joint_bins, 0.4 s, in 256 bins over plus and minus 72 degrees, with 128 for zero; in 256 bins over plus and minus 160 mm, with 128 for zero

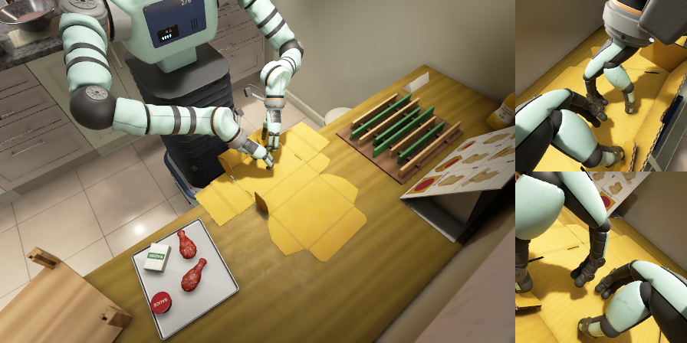R joints 89 40 -99 100 44 -48 112, 523 4 761, -4 24 -97, 95 31 4, 40, tips 13 13 105, 18 66 105, 4 65 105. L joints 39 31 -35 112 58 -86 65, 487 49 784, -9 -24 -97, -93 36 0, 40, tips 14 -13 104, 18 -66 105, 3 -66 105. Torso joints 186. Base. Camera 940 -303 1445, -47 33 -82, 60 80 -3

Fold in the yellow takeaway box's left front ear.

128 128 128 128 128 128 128 131 128 128 128 128 128 128 128 128 129 131 130 130 126 133 127 127 132 127 128 128 128 128 128 128 128 128 128 128 128 128
